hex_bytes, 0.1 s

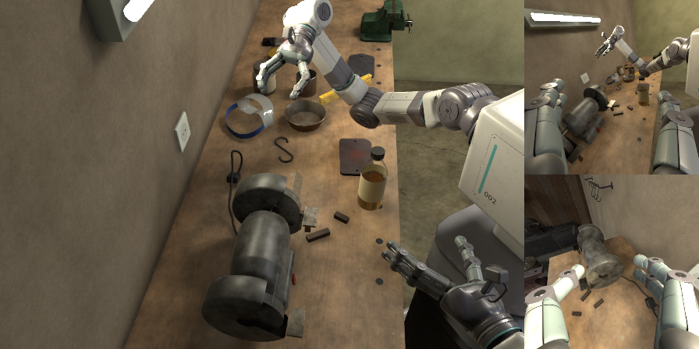R -3 638 911, -45 43 -78, -86 5 52, 70, tips 0 -48 146, 12 39 147, -12 39 147. L 240 633 424, -33 7 94, 91 29 29, 126, tips 0 75 145, 12 -74 147, -12 -74 147. Camera 1016, -5 72 70, 100 6 0

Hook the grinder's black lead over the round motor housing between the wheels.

72E89487B8117747C38708008228008007EE8008007EE800800800800800800800000800800800800800800800800800
